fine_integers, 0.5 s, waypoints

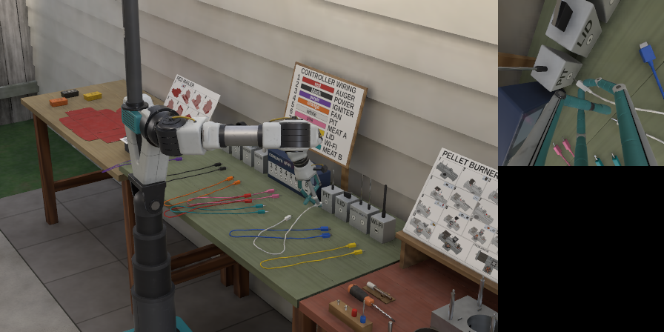R 620 -180 49, 42 3 -91, -90 -6 -42, 39, tips 0 54 154, 10 6 201, -10 6 201. Base. Camera -908 -2318 1330, 46 80 -40, 87 -50 0
61984,-18049,4945,-20398,19051,-4234,3860,0,5359,15447,1006,600,20143,-1002,621,20144,0,0,0

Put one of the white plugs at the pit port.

62952,-18027,5068,-20282,19101,-4365,2324,0,5325,15458,-564,412,19637,562,414,19638,-4,1,0
